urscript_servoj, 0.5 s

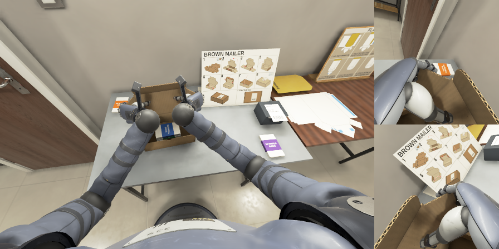R joints 32 9 -48 107 -26 -95 135, 602 -56 189, 78 35 -51, 33 -94 -13, 89, tips 15 -5 125, 21 99 125, 3 98 125, -13 105 120, -28 98 106. L joints 22 11 -37 115 -36 -100 132, 574 163 189, 85 -13 -52, -7 -99 12, 88, tips 15 4 124, 21 -99 125, 4 -98 125, -13 -104 120, -27 -98 106. Torso joints 726. Base. Head -6 54. Camera 124 -8 628, 58 -6 -81, -11 -99 0
servoj([0.5506, 0.1492, -0.8389, 1.8637, -0.4561, -1.6502, 2.3598]) # right
rq_move(18) # right
set_thumb([0.015, -0.005, 0.125]) # right
set_index([0.021, 0.099, 0.125]) # right
set_middle([0.003, 0.098, 0.125]) # right
set_ring([-0.013, 0.105, 0.120]) # right
set_little([-0.028, 0.098, 0.106]) # right
servoj([0.3823, 0.1843, -0.6376, 2.0073, -0.6235, -1.7436, 2.3033]) # left
rq_move(21) # left
set_thumb([0.015, 0.004, 0.124]) # left
set_index([0.021, -0.099, 0.125]) # left
set_middle([0.004, -0.098, 0.125]) # left
set_ring([-0.013, -0.104, 0.120]) # left
set_little([-0.027, -0.098, 0.106]) # left
set_torso([0.726])
set_base([0.000, 0.000, 0.0000])
set_head([-0.1063, 0.9412])

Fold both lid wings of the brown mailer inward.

servoj([0.4603, 0.2629, -0.7798, 2.0715, -0.1914, -1.4730, 2.3044]) # right
rq_move(23) # right
set_thumb([0.015, -0.004, 0.125]) # right
set_index([0.021, 0.098, 0.125]) # right
set_middle([0.004, 0.098, 0.125]) # right
set_ring([-0.013, 0.096, 0.123]) # right
set_little([-0.028, 0.100, 0.105]) # right
servoj([0.2544, 0.2465, -0.5606, 2.2144, -0.3674, -1.5685, 2.2419]) # left
rq_move(24) # left
set_index([0.021, -0.097, 0.125]) # left
set_ring([-0.012, -0.093, 0.123]) # left
set_little([-0.028, -0.100, 0.104]) # left
set_base([0.000, 0.000, 0.0004])
set_head([-0.1035, 0.9405])
